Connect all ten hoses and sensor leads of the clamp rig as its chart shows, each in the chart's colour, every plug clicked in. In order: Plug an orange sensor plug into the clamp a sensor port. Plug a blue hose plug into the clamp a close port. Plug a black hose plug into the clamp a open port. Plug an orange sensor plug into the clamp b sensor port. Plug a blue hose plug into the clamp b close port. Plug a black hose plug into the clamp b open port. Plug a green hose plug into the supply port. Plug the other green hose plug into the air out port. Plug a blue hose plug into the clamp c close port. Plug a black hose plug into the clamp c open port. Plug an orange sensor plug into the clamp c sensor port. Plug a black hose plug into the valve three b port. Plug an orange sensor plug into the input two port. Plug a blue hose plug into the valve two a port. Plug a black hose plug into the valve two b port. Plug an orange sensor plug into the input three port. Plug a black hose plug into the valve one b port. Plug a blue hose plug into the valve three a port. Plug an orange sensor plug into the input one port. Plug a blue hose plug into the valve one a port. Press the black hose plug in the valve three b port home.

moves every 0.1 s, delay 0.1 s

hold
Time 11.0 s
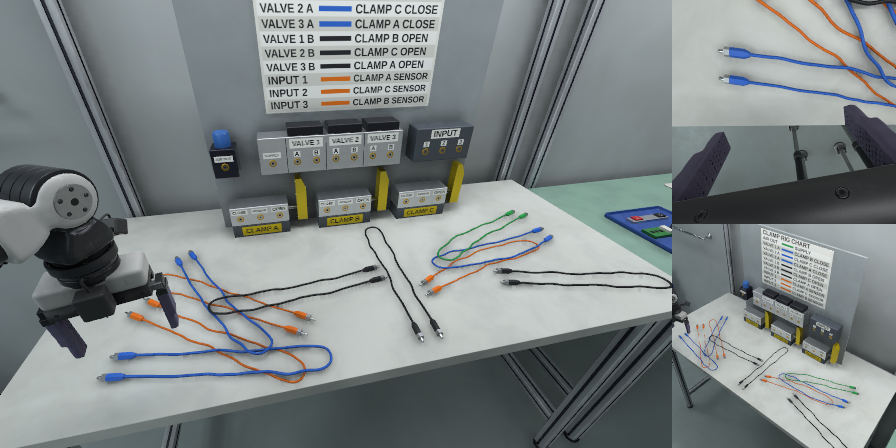C533 R422596323500600501591500541110e406553234 E475533

E499491
E497471
E495450
E494444
E495458
hold
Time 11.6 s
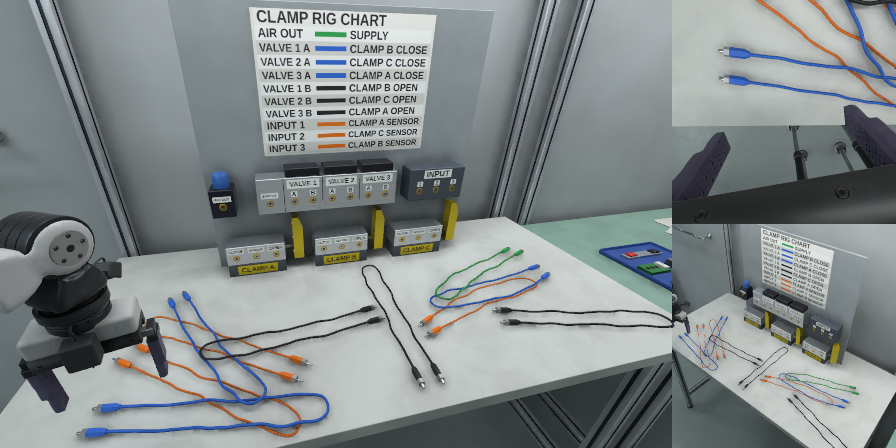C525 R421600321500600501591500542110e406556232 E475525

hold
hold
hold
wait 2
R500499500
R500496500e500496500
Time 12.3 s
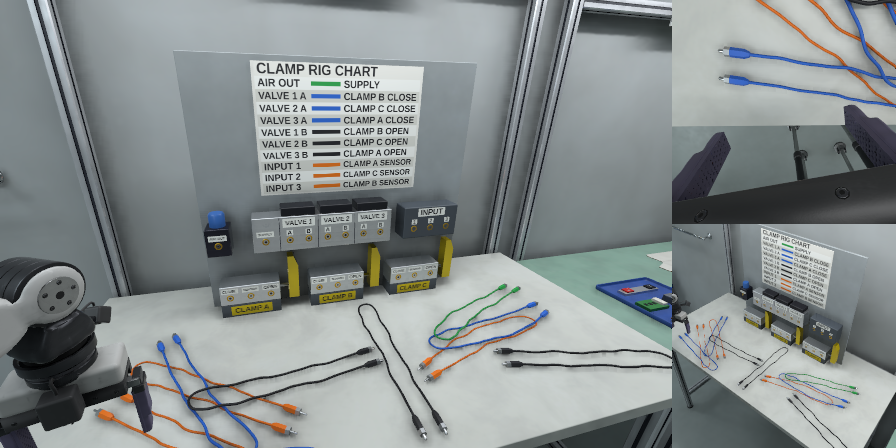C520 R420602320500600501590500543110e406558231 E474520

R500489500e500488500
R500481500e500480500
R500474500e500476500
R500471500e501475500
R500473500e501477500
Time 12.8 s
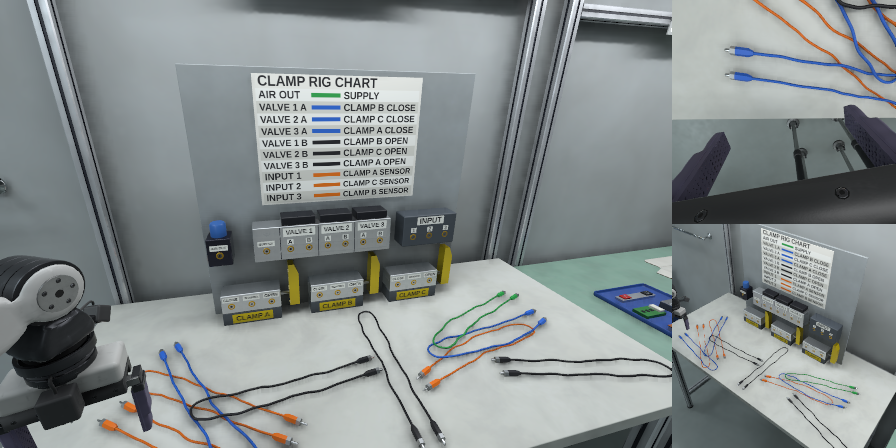C520 R420601320500600501590500543110e406559231 E474520

R500479500e500479500
R500479500e500479500
R500480500e500479500
R500480500e500480500
R500481500e500480500
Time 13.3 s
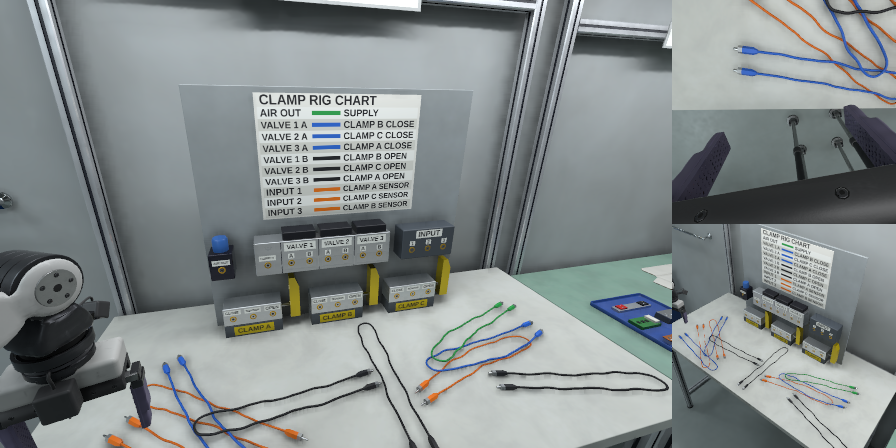C520 R420599320500600501590500543110e406558231 E474520

R500480500e500480500
R500480500e500480500
R500483500e499481500
R500490500e499486500
hold
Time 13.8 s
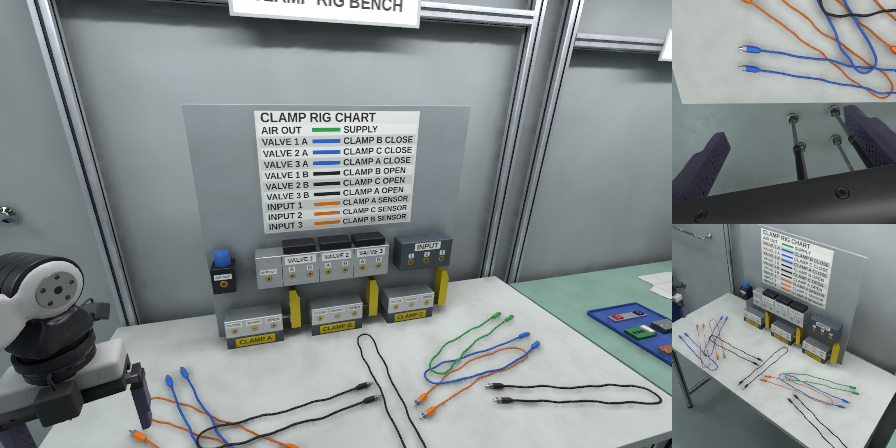C520 R420601320500600501590500543110e406558231 E474520

hold
hold
hold
hold
E502502
E515519
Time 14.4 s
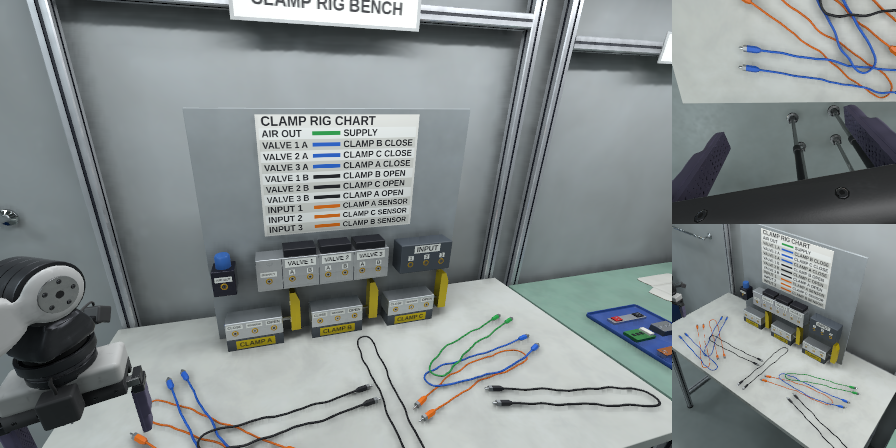C520 R420601320500600501590500543110e406557231 E474520

E538548
E562579
E577597
E574595
E555570
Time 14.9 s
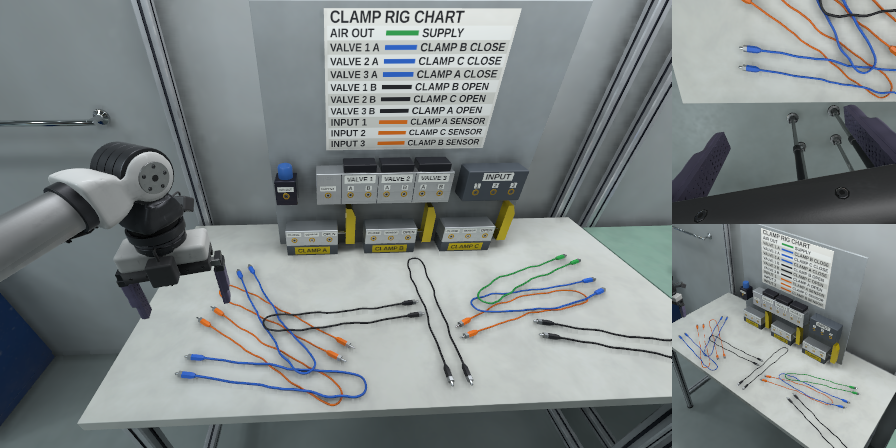C537 R444595337500600501598500521110e410551254 E487537

hold
hold
hold
hold
hold
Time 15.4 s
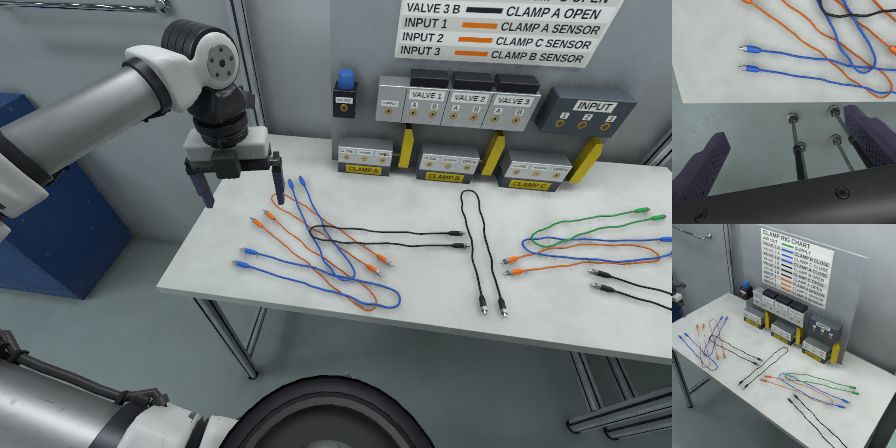C548 R460591346500600501600500507110e414547268 E496548

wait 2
R501500500
R503501501500499498500
R508502501500497496500e500499500
R513503502500495494500e500498500
R518504503501492492500e501497500
R523505504500490489500e500499500
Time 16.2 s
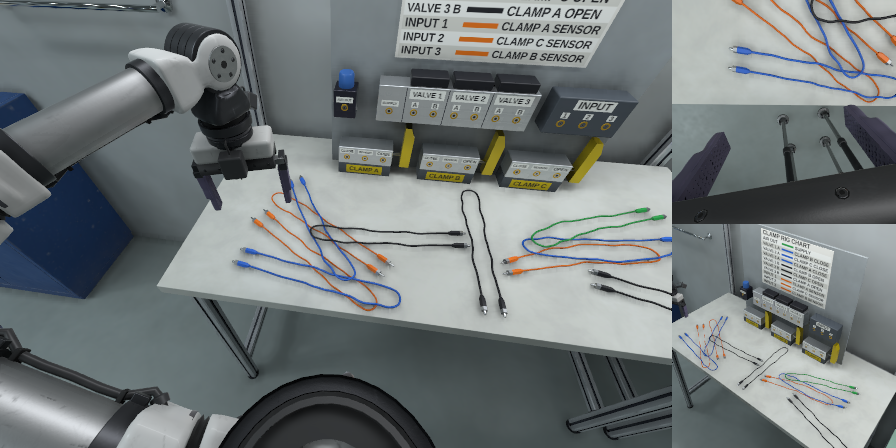C548 R464592346506600501599494512110e414547268 E496548

R527505504500487486500e500500499
R532503505499485484500e500500500
R536502506498482482500e501499501
R540500507496479479500e501498501
R542497509494476477500e501498500
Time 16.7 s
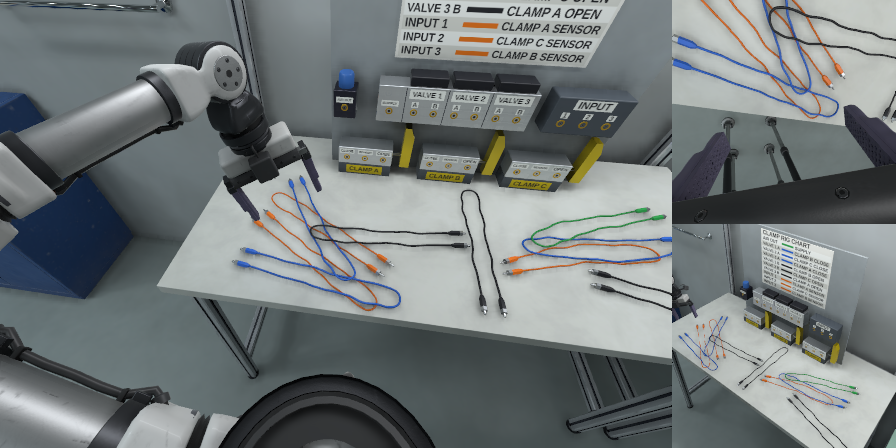C548 R479594349531595504588470537110e415546269 E496548

R542493511492473475500e501498500
R542489515489469473500e501499501
R541486518486466470500e500499500
R537483522483464469500e500499500
R531480527480461467500e501498499
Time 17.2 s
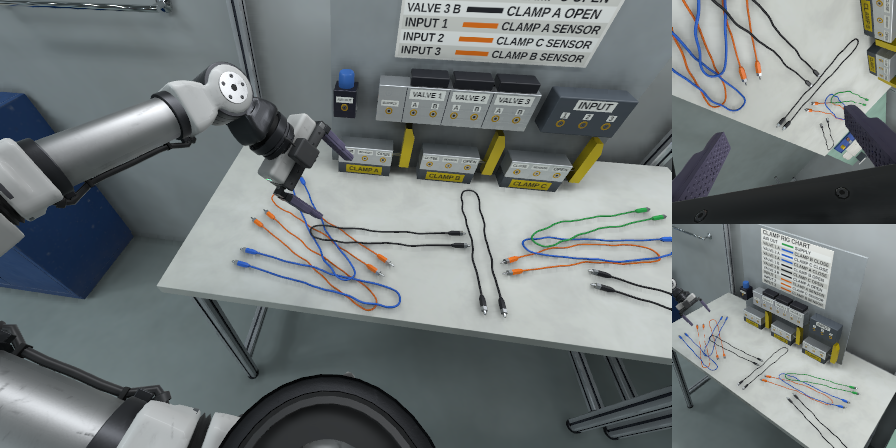C548 R500589356566574514538451578110e415545269 E496548

R523479533476459466500e501498500
R513480539473457464500e501499501
R502482543471455463500e500499500
R489487546469453461500e500499498
R478491546468452459500e500499498
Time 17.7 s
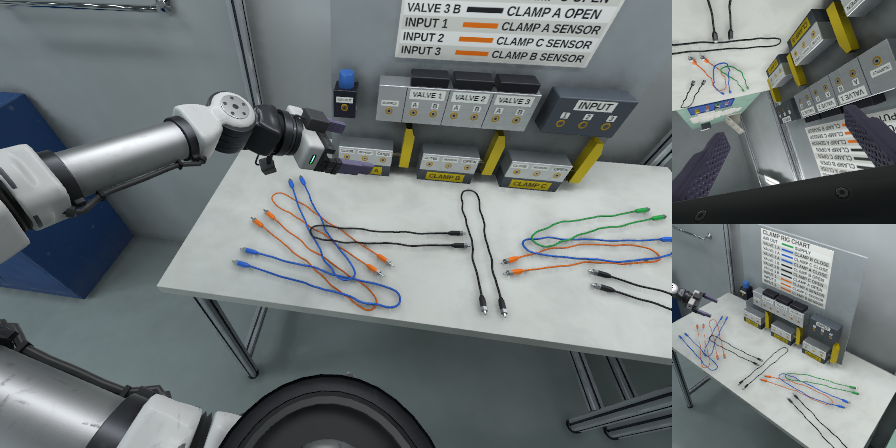C548 R507580374580540545453495588110e416543270 E496548

R468493544467452456500e498502496
R462492538467453453500
R459491529469455449500
R458491519471457447500e492515490
R458495510474459446500e491516488
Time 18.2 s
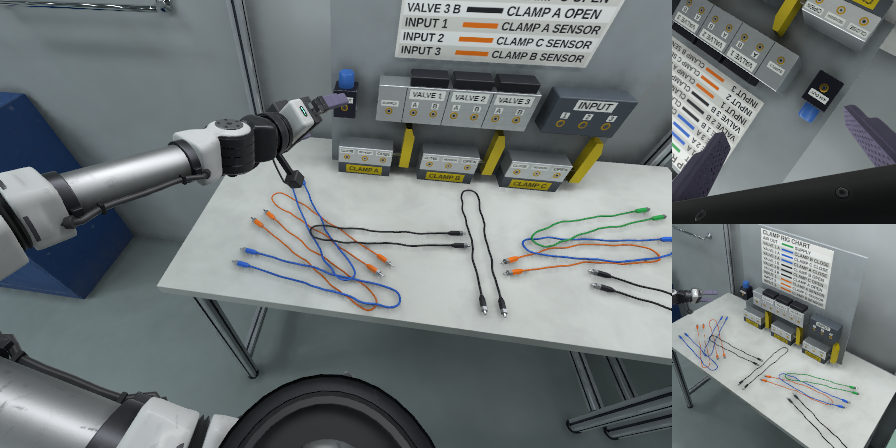C548 R491576393551522583441579515110e415545268 E496548

R457500502476460447500
R459508495477461448500e492518490
R461517490477463450500e493517491
R465524488478464453500e496513496
R470530488480465456500e498509501
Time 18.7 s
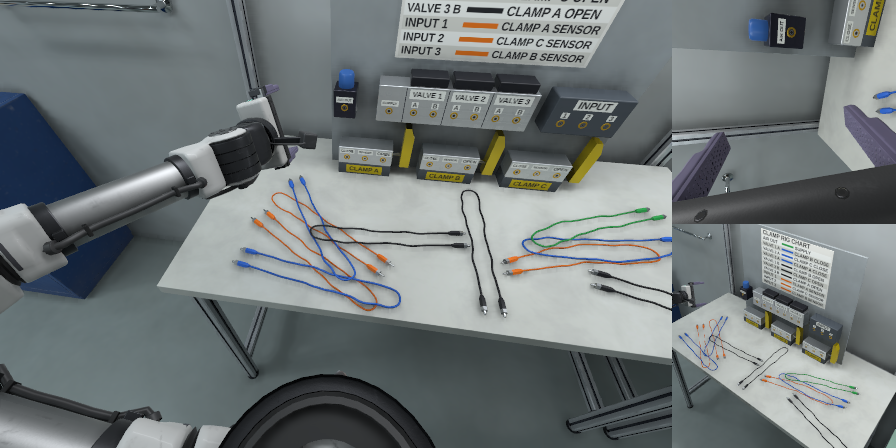C548 R470579391512532594534588466110e411553263 E496548

R475533489482466461500e500505507
R480536491483467466500e501503513
R483536492484468470500e503502517
R486535492486468473500e504499518
R488533491488469476500e505499518
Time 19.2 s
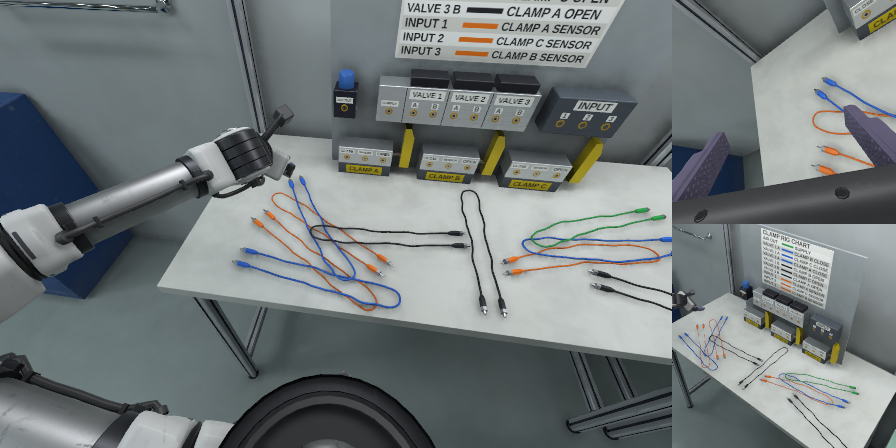C548 R459596386488558580592538486110e411556266 E496548

R490530490489470480500e505498518
R491526489490471483500e505500518
R493523488491472485500e505498516
R494521487492474487500e505498514
R495518487493476490500e505498513
